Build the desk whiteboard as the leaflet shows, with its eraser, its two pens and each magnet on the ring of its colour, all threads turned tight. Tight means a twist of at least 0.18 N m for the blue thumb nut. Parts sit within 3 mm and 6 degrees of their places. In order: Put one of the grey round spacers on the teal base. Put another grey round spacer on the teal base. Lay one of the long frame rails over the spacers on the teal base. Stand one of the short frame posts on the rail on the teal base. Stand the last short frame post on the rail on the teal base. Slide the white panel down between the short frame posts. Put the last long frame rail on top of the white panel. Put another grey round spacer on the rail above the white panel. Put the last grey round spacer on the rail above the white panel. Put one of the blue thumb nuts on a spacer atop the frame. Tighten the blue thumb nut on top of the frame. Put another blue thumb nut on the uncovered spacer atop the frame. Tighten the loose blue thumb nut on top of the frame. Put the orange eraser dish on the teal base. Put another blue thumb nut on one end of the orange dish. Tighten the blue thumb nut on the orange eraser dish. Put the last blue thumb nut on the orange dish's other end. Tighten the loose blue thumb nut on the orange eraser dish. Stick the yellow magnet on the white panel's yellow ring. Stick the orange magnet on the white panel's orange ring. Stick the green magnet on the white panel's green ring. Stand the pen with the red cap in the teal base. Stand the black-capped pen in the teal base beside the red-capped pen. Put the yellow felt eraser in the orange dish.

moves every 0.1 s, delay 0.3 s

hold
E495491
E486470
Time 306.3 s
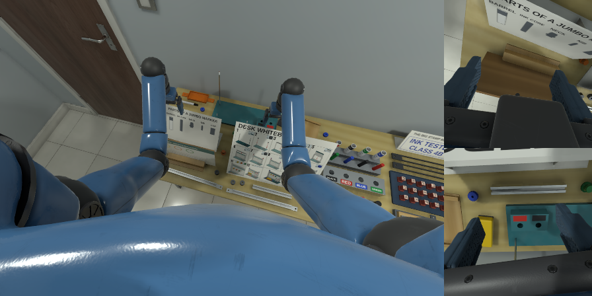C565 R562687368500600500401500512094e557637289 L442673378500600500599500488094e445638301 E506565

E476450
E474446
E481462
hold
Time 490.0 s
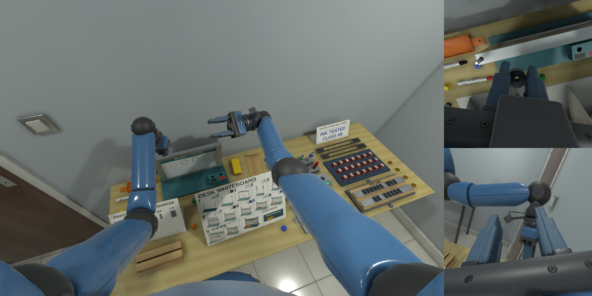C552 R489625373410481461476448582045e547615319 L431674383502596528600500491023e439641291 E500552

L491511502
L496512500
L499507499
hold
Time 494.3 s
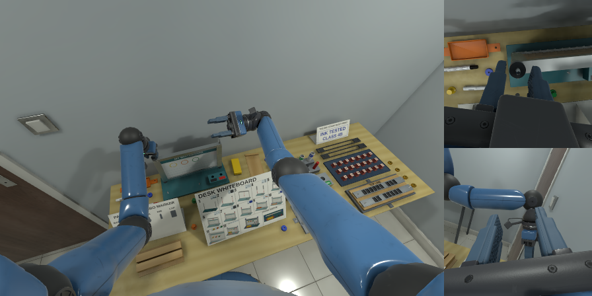C552 R489625373410481461475448582045e547615319 L417679383498594534600500504032e435643287 E500552

L479494483498502502500
L470502480497503503500
L464510476496504503500
L461516474496505503500
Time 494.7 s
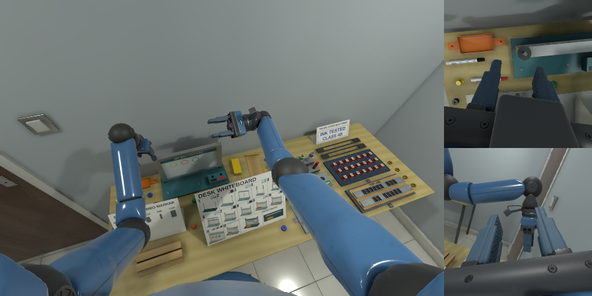C552 R489625373410481461476448582045e547615319 L415670378498594534600501503044e434644285 E500552

L462522472495506503500
L463525471495506502500
L465526472496506502500
L466527472496507502500
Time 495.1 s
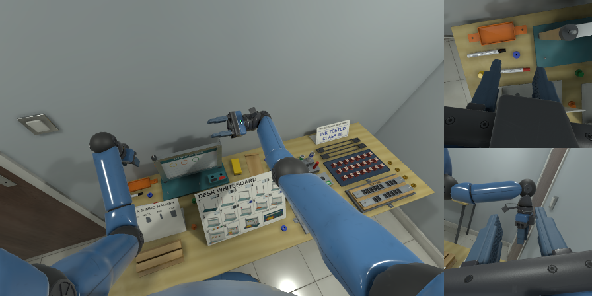C552 R489625373410481461475448582045e547615319 L398676366496596529600506496044e430645281 E500552

L467527471496507501500
L468527471496507501500
L469527470497507501500
L469527469497507501500
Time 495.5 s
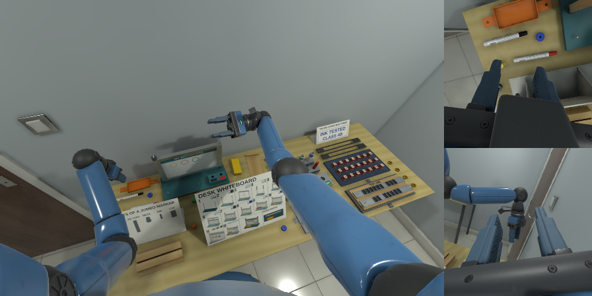C552 R489625373410481461476448582045e547615319 L382688354496597523599507485044e427647275 E500552

L470528469498507502500
L472528469498508502500
L476530468498508501500
L481531468499507500500
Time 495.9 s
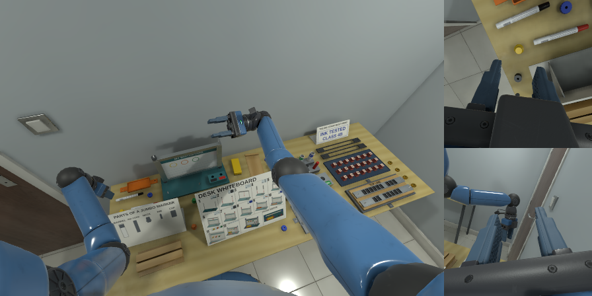C552 R489625373410481461475448582045e547615319 L368700341498598519596507474044e423648270 E500552

L491532469499507499500
L500531472499507498500
L508528477499505497500
L513524481499504496500
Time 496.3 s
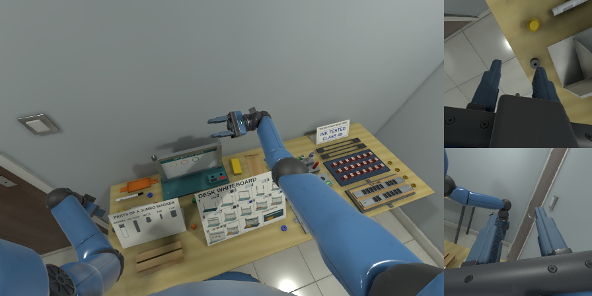C552 R489625373410481461475448582045e547615319 L359714327500599517592507462044e420648266 E500552

L513518486500503496500
L511513490500502497500
L506507495
L502502498
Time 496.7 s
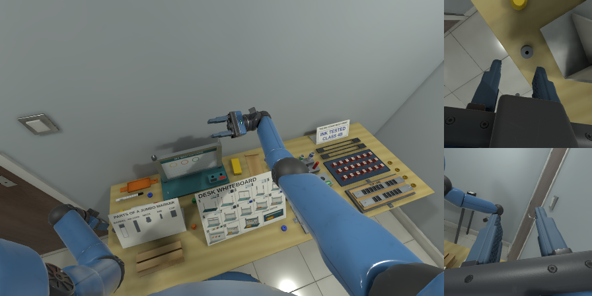C552 R489625373410481461475448582045e547615319 L362726317506599516589501455044e421649262 E500552

hold
hold
L502509504504500498500
L504518508508500496500
L505522508509500495500
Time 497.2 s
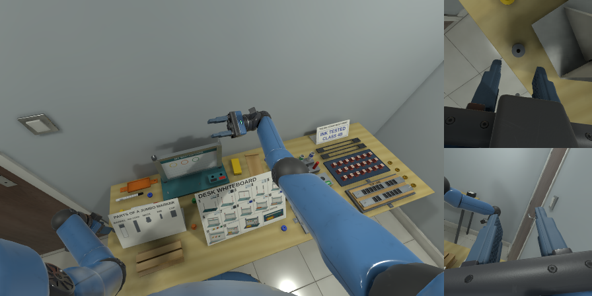C552 R489625373410481461475448582045e547615319 L365728315508598515589500454044e423650261 E500552

L504523508509500496500
L503523506507500497500
L502522503
L501518501
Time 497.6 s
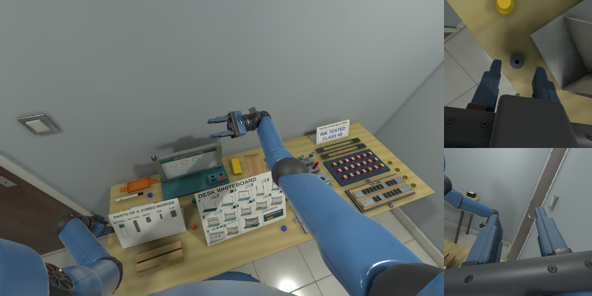C552 R489625373410481461476448582045e547615319 L366735318513596524589499454044e420649262 E500552

L500513500
L500507500
L500502499
hold
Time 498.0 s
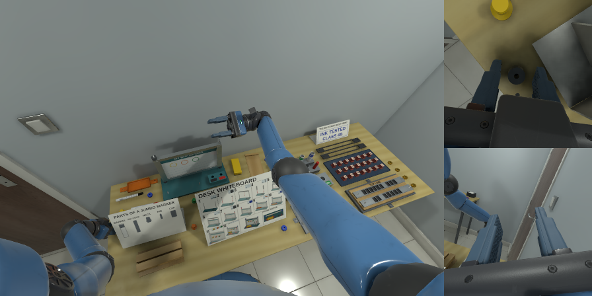C552 R489625373410481461475448582045e547615319 L367745319516594530589500454044e414646265 E500552

hold
L500500500500500500470
hold
hold
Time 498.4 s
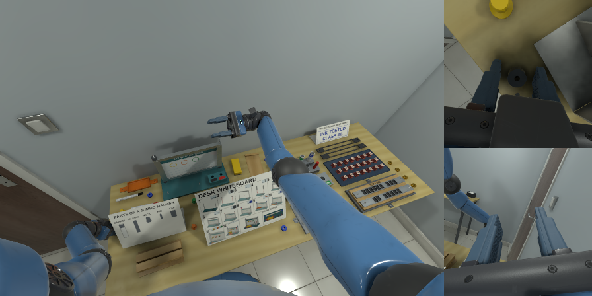C552 R489625373410481461475448582045e547615319 L367747319516594530589500454044e413646266 E500552

hold
hold
hold
hold
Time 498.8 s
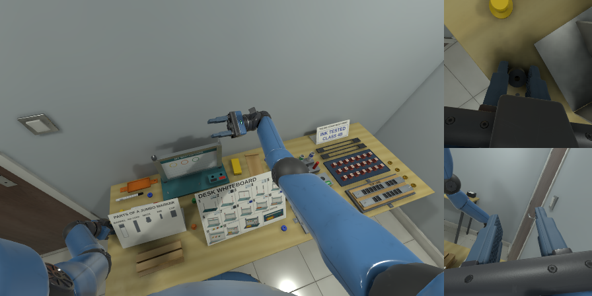C552 R489625373410481461475448582045e547615319 L367747319516594530589500454023e413646266 E500552

hold
L500486500
L499473500
L496468502500498500500
L491466505499496501500
L484464511498492502500
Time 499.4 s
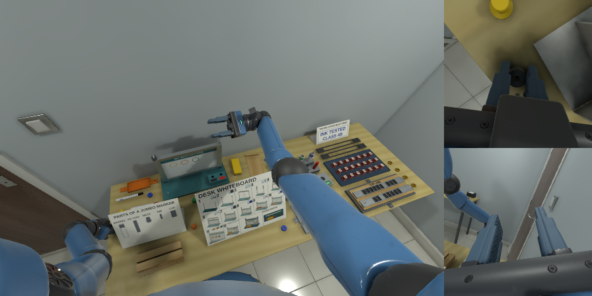C552 R489625373410481461475448582045e547615319 L367746319516594530589500454023e414647265 E500552

L480464516497488503500
L482469519496486503500
L490476520495485502500
L501482521494485502500
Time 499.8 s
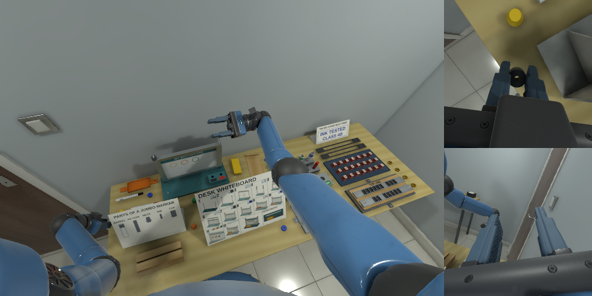C552 R489625373410481461476448582045e547615319 L363729322512595530592501460023e418649262 E500552

L512487521493486502500
L525489520492487502500
L535487520491488501500
L538482518492489502500
